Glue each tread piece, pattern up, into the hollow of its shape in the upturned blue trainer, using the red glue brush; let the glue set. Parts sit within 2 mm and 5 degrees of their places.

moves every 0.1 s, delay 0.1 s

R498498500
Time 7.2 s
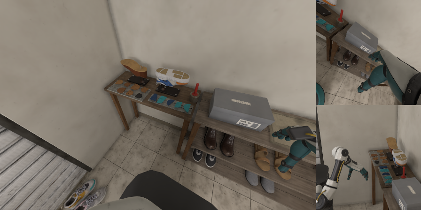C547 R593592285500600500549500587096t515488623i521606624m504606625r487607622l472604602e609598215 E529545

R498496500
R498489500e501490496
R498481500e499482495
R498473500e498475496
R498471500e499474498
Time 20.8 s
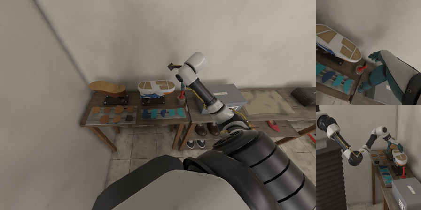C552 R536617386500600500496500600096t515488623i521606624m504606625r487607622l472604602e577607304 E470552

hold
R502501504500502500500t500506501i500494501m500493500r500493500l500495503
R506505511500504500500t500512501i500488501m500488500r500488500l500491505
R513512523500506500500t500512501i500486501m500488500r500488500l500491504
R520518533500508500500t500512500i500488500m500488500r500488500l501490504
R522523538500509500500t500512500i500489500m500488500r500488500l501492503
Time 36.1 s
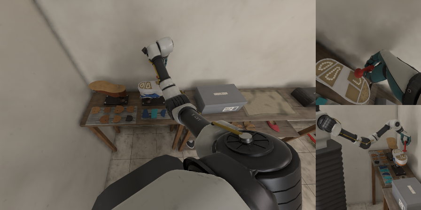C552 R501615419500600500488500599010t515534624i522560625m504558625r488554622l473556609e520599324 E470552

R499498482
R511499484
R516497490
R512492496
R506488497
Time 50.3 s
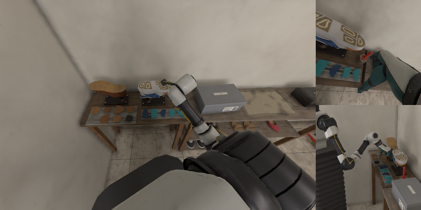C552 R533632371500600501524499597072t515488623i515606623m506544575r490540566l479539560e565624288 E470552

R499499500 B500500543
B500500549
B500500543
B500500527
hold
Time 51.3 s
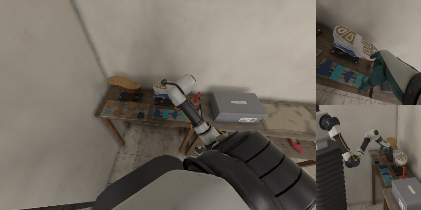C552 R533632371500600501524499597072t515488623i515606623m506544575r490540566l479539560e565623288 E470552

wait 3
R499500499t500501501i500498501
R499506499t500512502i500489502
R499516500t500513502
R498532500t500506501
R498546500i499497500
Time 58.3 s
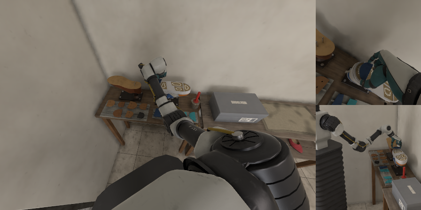C552 R500634410500600499513500599044t515506624i515585625m507544565r490541558l478541553e519612312 E470552

R499511500
R500506499
R500502499
R500499499501500500500
hold
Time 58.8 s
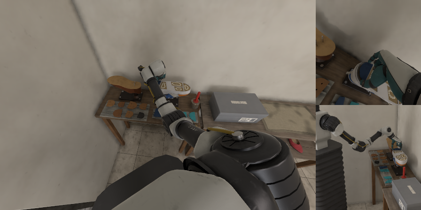C552 R500638411500600500513500599044t515506624i515585625m507544565r490541558l478541553e518612312 E470552

hold
Rt502507500i500493500r499501499
hold
R500497498
hold
Rt499507500
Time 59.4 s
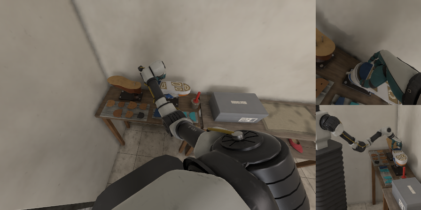C552 R500638411500600501513499599043t516506624i515585625m507544565r490542558l478541553e519612312 E470552

hold
hold
R500499498
R500499498500499500500
R500499498
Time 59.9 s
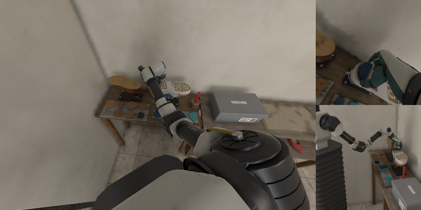C552 R500638411500600501513499599043t515506624i515585625m507544565r490542558l478541553e519612312 E470552

R500499499500499500500
hold
hold
R500498498
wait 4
R499497499500501500500
hold
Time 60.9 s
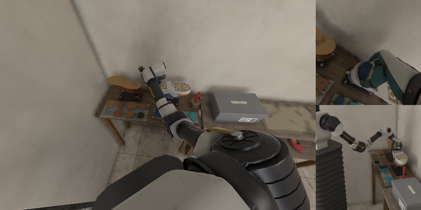C552 R500639410500600501512499599043t515506624i515585625m507544565r490542558l478541553e519612312 E470552

hold
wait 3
R499499498
hold
hold
hold
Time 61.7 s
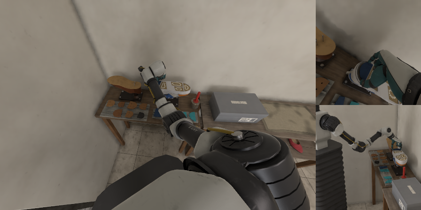C552 R500639410500600500513500599043t515506624i515585625m507544565r490542558l478541553e519612312 E470552

hold
hold
hold
hold
R500497499
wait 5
Rt499504500i500496500
Rt499500500i500499500
Rt500498500i500502500
Rt501497500i500503500
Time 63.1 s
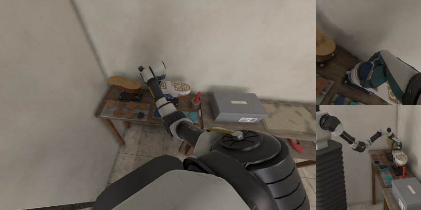C552 R500639411500600500513500599045t514505624i515586625m507544565r490542558l478541553e519612312 E470552

hold
Rt501500500i500502500m500500502r500499502l500500501
Rt500501500m500499505r500500502l500500502
Rm500500506r501497504l501498503
Rm500500506r501498504l501498503
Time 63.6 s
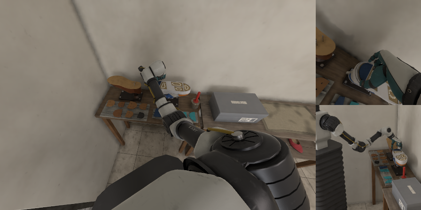C552 R500639411500600500513500599047t515504624i515589625m507543569r490541560l478540554e519612312 E470552

Rl501499503
Rr500500502
Rm500500501r500500502l500500502
R500494498l500500502
R500490496
R499490490r499501501
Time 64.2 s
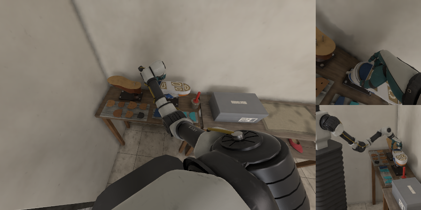C552 R500638410500600500513500599047t515504624i515589625m507543574r491539564l479539558e519612312 E470552

R498494483
R498497477r500501501
R499499476
R499501482
R499503490
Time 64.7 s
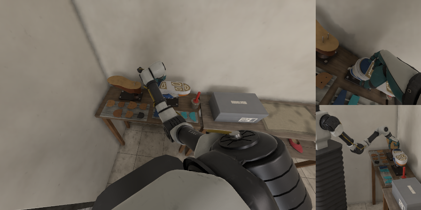C552 R499636403500600501513499599047t515504624i515589625m507543574r490540566l479539559e519617307 E470552

R499502495
hold
hold
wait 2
R500499499
R500500499
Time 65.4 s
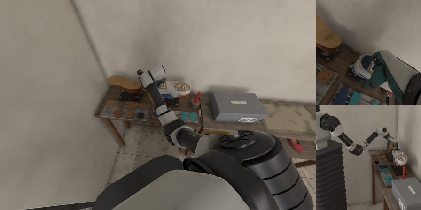C552 R499637400500600501513500599047t515504624i515589625m507543574r490540566l479539559e520618305 E470552

hold
R499500499
R499500499
hold
R500498498
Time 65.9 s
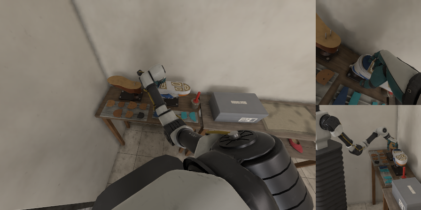C552 R499638401500600501513499599047t515504624i515589625m507543574r490540566l479539559e520618305 E470552

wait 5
R499498499
R498498499
R497499499
R497499499
hold
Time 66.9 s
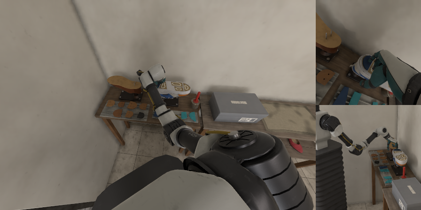C552 R499638400500600501513499599047t515504624i515589625m507543574r490540566l479539559e519618305 E470552

R497499499
hold
hold
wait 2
R500494500
R500490503i501500500
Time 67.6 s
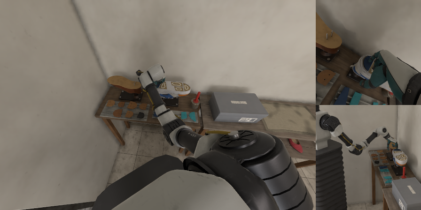C552 R498638401500600501513499599047t515504624i515589625m507543574r490540566l479539559e519618305 E470552

R502490512
R503495519
R504497522501501500500
R503498518
R501498510
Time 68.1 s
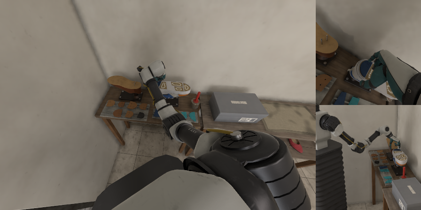C552 R499636408500600500513500599047t515504624i515589625m507543574r490540566l479539559e519613310 E470552

hold
hold
hold
R500499493
R500500487
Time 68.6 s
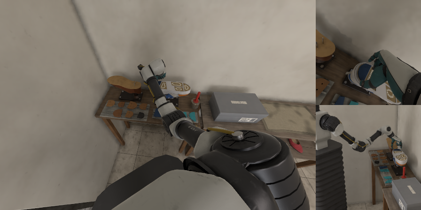C552 R500636410500600501514499599047t515504624i515589625m507543574r490540566l479539559e518612312 E470552

R499500479
R498498475
R498500478
R499502486
R500503494
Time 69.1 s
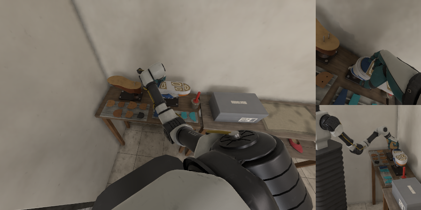C552 R499636402500600502514498599047t515504624i516589625m507543574r490540566l479539559e519617306 E470552

R500500498
hold
hold
hold
hold
R499500499
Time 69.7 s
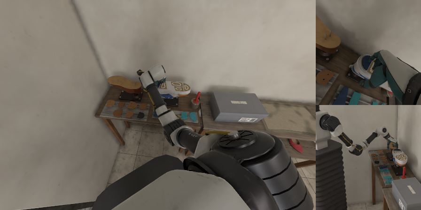C552 R499638400500600501514499599047t515504624i516589625m507543574r490540566l479539559e520618304 E470552

hold
R499500499
R500500498
R500500498
R500498499i499500500
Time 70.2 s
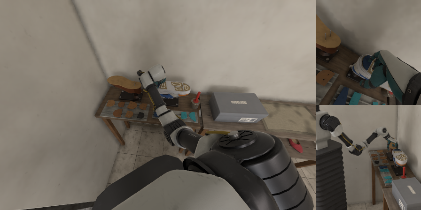C552 R499638400500600501514499599047t515504624i516590625m507543574r490540566l479539559e520618304 E470552

R500498499
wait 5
R499498498
R498498498
R497499499
hold
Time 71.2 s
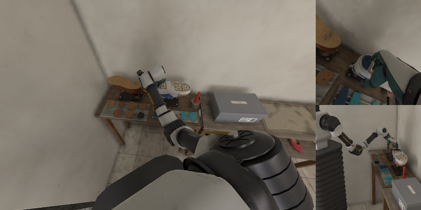C552 R499638400500600501514499599047t515504624i515590625m507543574r490540566l479539559e519618304 E470552

R497499499
Ri501500501
R498499499
hold
hold
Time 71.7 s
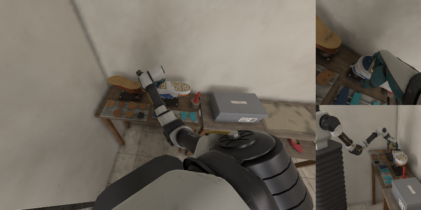C552 R498638401500600502514499599047t515504624i514590626m507543574r490540566l479539559e519618304 E470552

Ri501500500
hold
Ri502500499
hold
R500496499i501499500
R500491500
R501490507
R502493517i499500500
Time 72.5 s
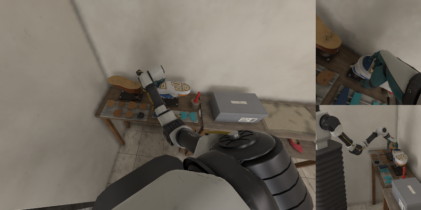C552 R498637401500600501514499599047t515504624i516589625m507543574r490540566l479539559e519618305 E470552

R503496522500499500500
R503497521
R502498514
R501498506
hold
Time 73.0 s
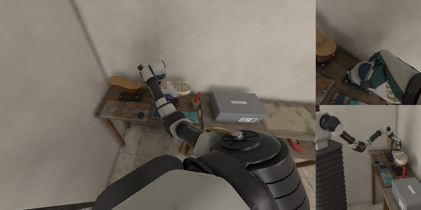C552 R499636410500600501513500599047t515504624i515589625m507543574r490540566l479539559e518612312 E470552

hold
hold
R506499497500505499500t500506500i500494500
R512500496500510499500t500513500i500488500
R516500495500513500500i500488500
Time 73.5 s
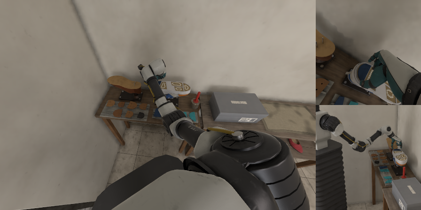C552 R500636410500600501515499599045t515505624i515588625m507543574r490540566l479539559e519612312 E470552

R516499496500512500500t500501500i500499500
R510498497500508500500t500504500i500495500m500500499r500500499l500500499
R503498498t500502500i500496500m500500501r499500500l500500501
Rl500500501
Ri500498500r500500501
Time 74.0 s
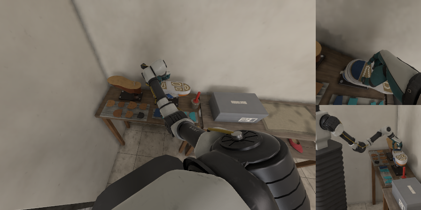C552 R506636409500600501531499595028t515516624i515575626m507543573r490540565l479539559e520613312 E470552

Rt500506499i500494499m500500498r500500499l500500498
R500500499t500502500i500498500m500500499r501500500l501500500
R500503500i500502500m499500500
R500505500r500500501
R500504500i500502500m500500501
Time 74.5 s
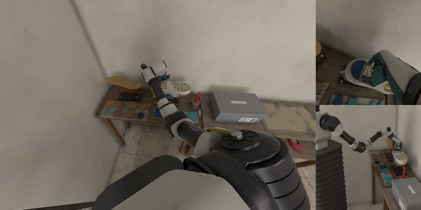C552 R506637409500600501531499595023t515519624i515572625m506543573r491540566l479539559e520613312 E470552

R500502499
hold
R499499498
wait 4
R499498499
R498498500
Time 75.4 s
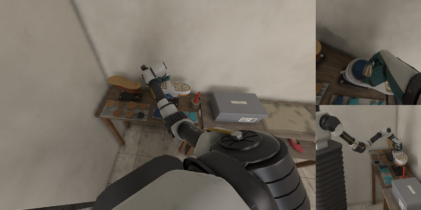C552 R506639410500600501531499595025t515519624i515574625m506543574r490540566l479539560e520613311 E470552

R497498500
R497498499
R497498499
R496498500
R496497500
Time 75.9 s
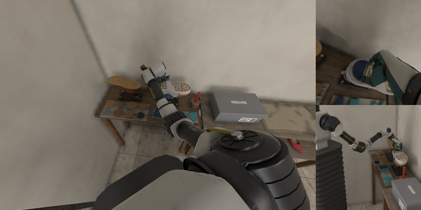C552 R505639410501600501531499595025t514519624i515574625m506543574r490540566l479539560e519612312 E470552

R495497500
R495498500
R494498500t502500500
R493497501
Rt503500500i502500500
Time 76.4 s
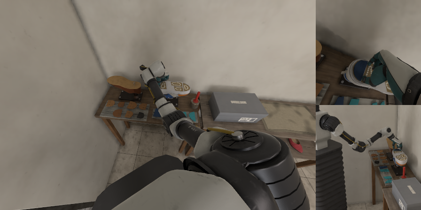C552 R504639410501600500531499595025t513519624i514575625m507543574r490540566l479539560e518612312 E470552

R499499499500500500500
R499498499501499501500t504501500
Ri502499501
Rt504500501
Ri502499500
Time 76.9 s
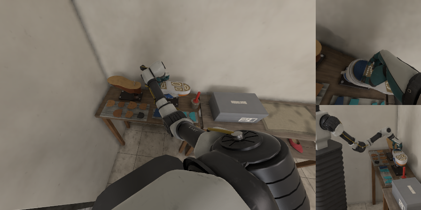C552 R505639410501600501531499595025t514519624i515575626m506543574r490540566l479539560e519612312 E470552

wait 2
R497497499i502499500
R497496499
Rt504500500
R496496500
R495496500
R494496500
R493496501
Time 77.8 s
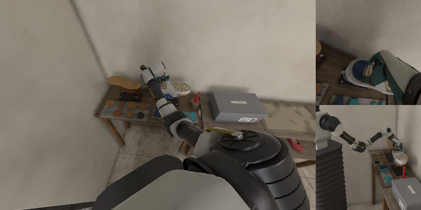C552 R505639410501600500531499595025t515519625i515575626m506543574r490540566l479539560e518612312 E470552

R492496501t503500499
R491496501i501499500
R491496501
R491496502
R490496502t505500500
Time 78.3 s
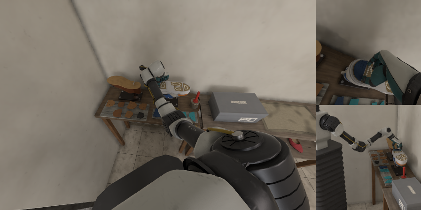C552 R504639410502600500532499595025t513519624i514575625m506543574r490540566l479539560e517612312 E470552

Rt506501500i503498500
R489496502
Rt507501501
Ri504498500
Rt508501501
R489496502501498502500
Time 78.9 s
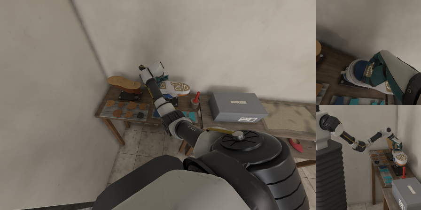C552 R504639411502600500532499595025t513519624i514575625m507543574r490540566l479539560e516611313 E470552

Rt509500500
hold
R492496502t510500500i505497500
R495495500
R497495500t510500500
R498495499
hold
